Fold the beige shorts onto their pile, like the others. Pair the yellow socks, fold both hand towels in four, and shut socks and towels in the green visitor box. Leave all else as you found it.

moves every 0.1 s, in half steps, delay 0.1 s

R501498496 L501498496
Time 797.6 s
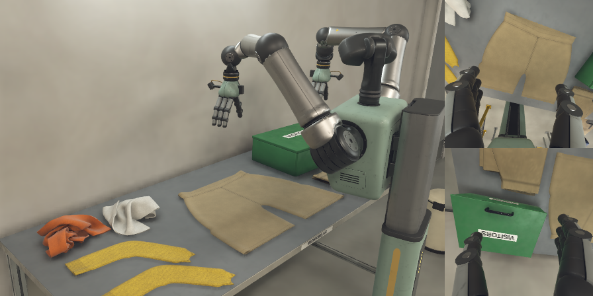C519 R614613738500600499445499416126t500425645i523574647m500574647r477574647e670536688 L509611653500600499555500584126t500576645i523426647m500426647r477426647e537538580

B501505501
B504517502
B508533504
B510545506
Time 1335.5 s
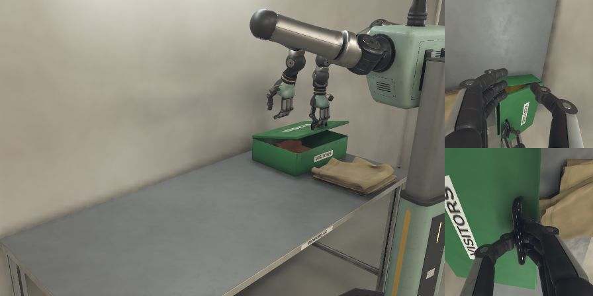C519 R620648759504600496566494425000t500494643i523500644m500507647r477499644e682537763 L558615695475593528438463569039t500529645i523473647m500472647r477473647e536522620

R508516494
R508516494
R508514494503500503500
R505514494
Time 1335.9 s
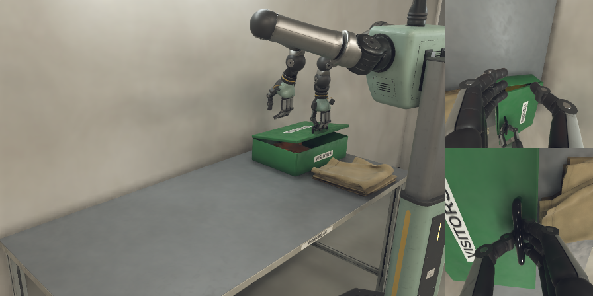C519 R621652758503600498566496425000t500494643i523500644m500507647r477499644e683539763 L558615695475593528438463569039t500529645i523473647m500472647r477473647e536522620

R507514496t500508496
R507512496501500501500
R507510496503500503500
R507510496
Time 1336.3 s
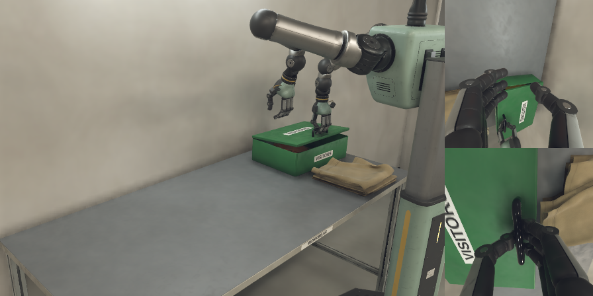C519 R622655758501600499567498425000t500494643i523500644m500507647r477499644e683541764 L558615695475593528438463569039t500529645i523473647m500472647r477473647e536522620

R507510496500500503500
R506510497
R506506497501500501500
R504504496
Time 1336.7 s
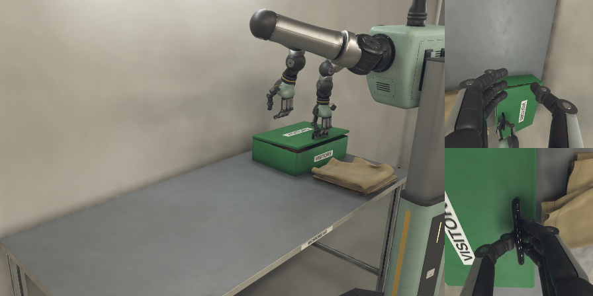C519 R622658757500600500567500425000t500494643i523500644m500507647r477499644e683543764 L558615695475593528438463569039t500529645i523473647m500472647r477473647e536522620

R504504496
R506506497
R506504497
R504504498
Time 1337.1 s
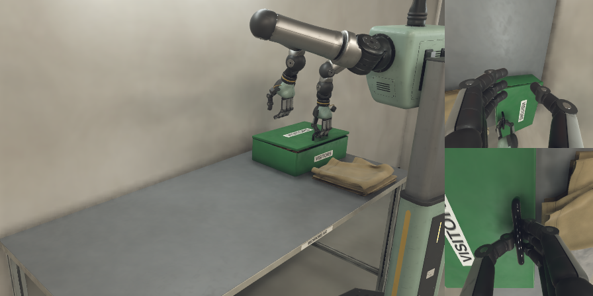C519 R622660757500600500567500425000t500494643i523500644m500507647r477499644e683544764 L558615695475593528438463569039t500529645i523473647m500472647r477473647e536522620

R504502498
R504502498
R504502498
R504502498
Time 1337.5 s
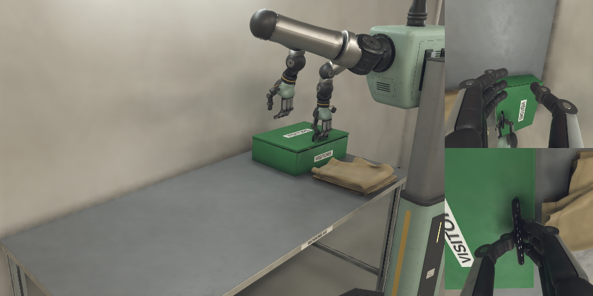C519 R622661757500600500567500425000t500494643i523500644m500507647r477499644e683545764 L558615695475593528438463569039t500529645i523473647m500472647r477473647e536522620

R504502498
R503502497
R503502497
hold
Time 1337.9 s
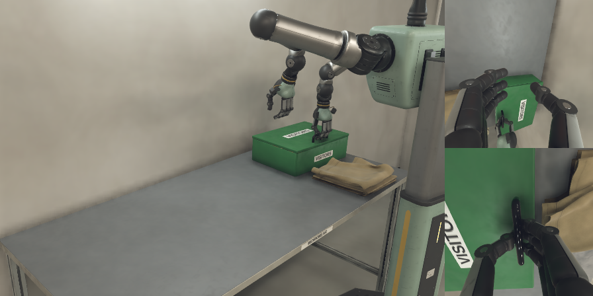C519 R623662757500600500567500425000t500494643i523500644m500507647r477499644e683546764 L558615695475593528438463569039t500529645i523473647m500472647r477473647e536522620

R504500498
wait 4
R503498500
L504498501
hold
hold
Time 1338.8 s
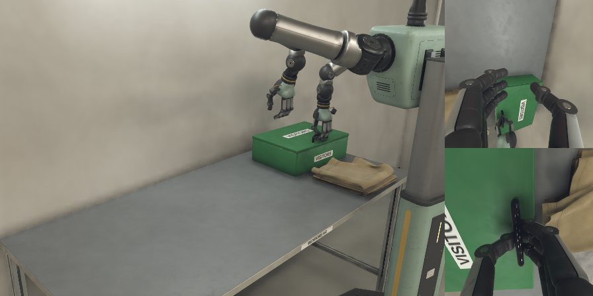C519 R623662756500600500567500425000t500494643i523500644m500507647r477498644e683546764 L558615695475593528438463569039t500529645i523473647m500472647r477473647e536522621

R503498500
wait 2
Rt500503499i500503501m500495499r500503501
Rt500497501i500508502m500501499r500509502
Rt500494502i500510502m500503500r500512502
Ri500509502m500503500r500510502
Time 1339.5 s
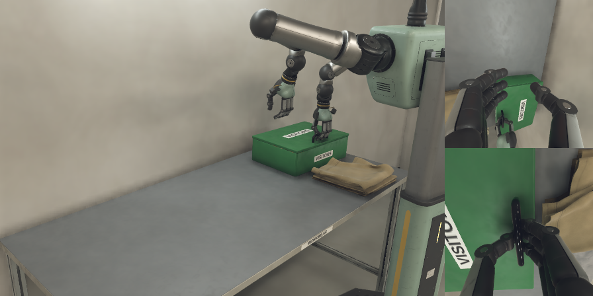C519 R623662757500600500567500425000t500493644i523504645m500508647r477503645e683546764 L558615695475593528438463569039t500529645i523473647m500472647r477473647e536522621

Rt500496501i500505501
Rt500497501i500503501m500502500r500503501
Rt500496500i500504500m500504500r500504500
Ri500503500
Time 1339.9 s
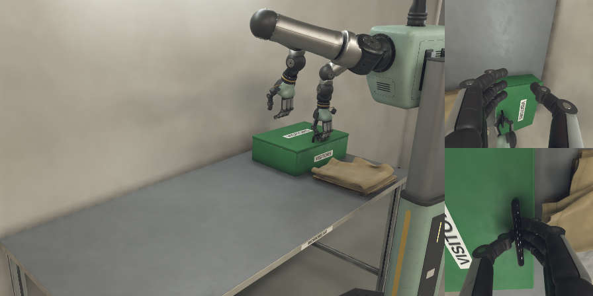C519 R623662757500600500567500425005t500488645i523511647m500510647r477510647e683546764 L558615695475593528438463569039t500529645i523473647m500472647r477473647e536522621

Rt500497500
Rm500501500
hold
Rt500497500i500502500m500502500r500502500
Ri500503500m500503500r500503500
hold
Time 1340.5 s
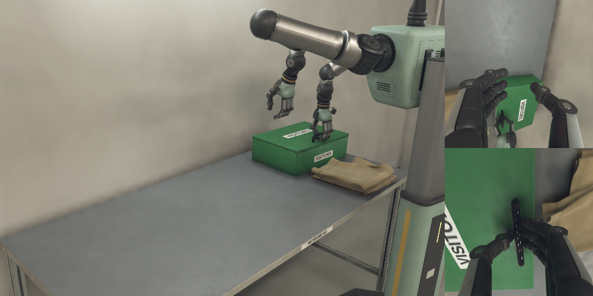C519 R623662757500600500566500425013t500484645i523514647m500515647r477515646e683546764 L558615695475593528438463569039t500529645i523473647m500472647r477473647e536522621

hold
Rt500498500i500502500m500502500r500502500
Rt500497500i500503500m500503500r500503500
Rt500497500
hold
Rt500498500i500502500m500502500r500502500
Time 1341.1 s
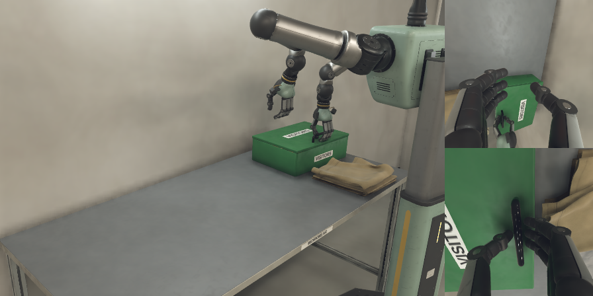C519 R623662757500600500567500425022t500480645i523519647m500519647r477519647e683546764 L558615695475593528438463569039t500529645i523473647m500472647r477473647e536522621

Rt500497500i500503500m500503500r500503500
Rt500497500
hold
Rt500498500i500502500m500502500
Rt500496500i500503500m500503500r500503500
Rt500497500i500503500
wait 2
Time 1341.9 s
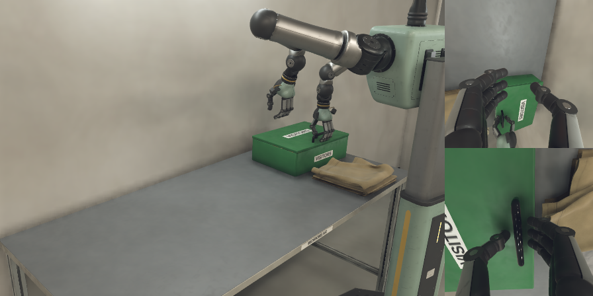C519 R623662757500600500567500425031t500475645i523524647m500524647r477524647e683546764 L558615695475593528438463569039t500529645i523473647m500472647r477473647e536522621

hold
Rt500498500i500502500m500502500r500502500
Rt500497500i500503500m500503500r500503500
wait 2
Rt500498500i500502500m500502500r500501500
Rt500497500i500503500m500503500r500502500
Rt500498500
hold
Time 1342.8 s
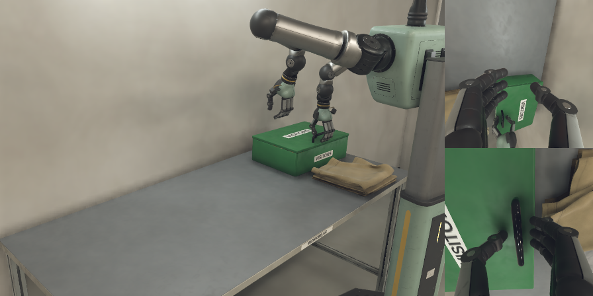C519 R623662757500600500567500425041t500470645i523529647m500529647r477528647e683546764 L558615695475593528438463569039t500529645i523473647m500472647r477473647e536522621

Rt500498500m500502500r500502500 Lt500502500i500498500m500498500r500498500
R503494500t500498500i500502500m500502500r500502500 Lt500503500i500497500m500497500r500497500
R503488500r500502500 Lt500502500i500498500m500499500r500498500
R503478500t500497500i500503500m500503500r500503500 Lt500504500i500496500m500496500r500496500
R504472498t500498500i500502500m500502500r500502500 Lt500501500i500499500m500499500r500499500
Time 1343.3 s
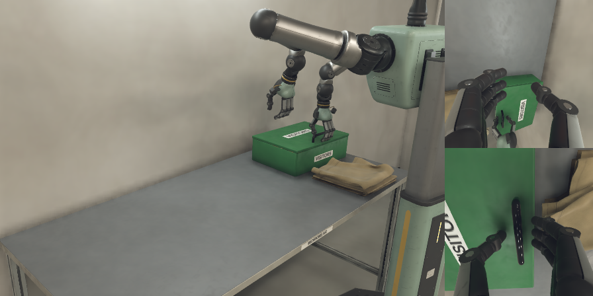C519 R623660757500600500567500425044t500468645i523530647m500530647r477530647e684544764 L558615695475593528438463569043t500531645i523470647m500470647r477470647e536522621

R503466497t500496500i500504500m500504500r500504500 Lt500505500i500496500m500496500r500496500
R501462499t500498500i500502500m500501500r500502500e503472500 Lt500501500i500499500m500499500r500499500
R503460500t500495500i500504500m500504500r500504500e501470499 Lt500505500i500496500m500496500r500496500
R504460498t500498500i500501500m500501500r500502500 Lt500501500i500499500m500499500r500499500
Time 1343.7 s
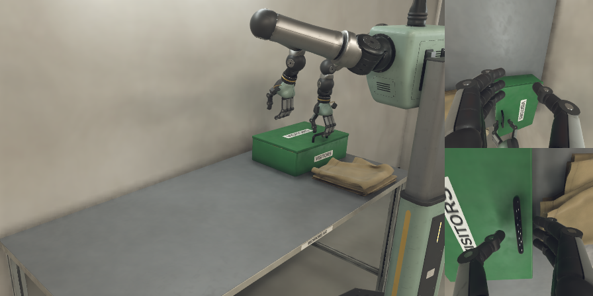C519 R623653757500600500567500425050t500466645i523533647m500533647r477533647e685538764 L558615695475593528438463569049t500534645i523468647m500468647r477468647e536522621

R501462499t500495500i500505500m500505500r500505500 Lt500505500i500496500m500496500r500495500
R503464500t500498500i500502500m500502500r500502500 Lt500501500i500499500m500499500r500498500
R507466501t500495500i500505500m500505500r500504500 Lt500505500i500495500m500495500r500495500
R509466503501500501500t500498500i500501500m500502500r500501500 Lt500501500i500498500m500498500r500499500
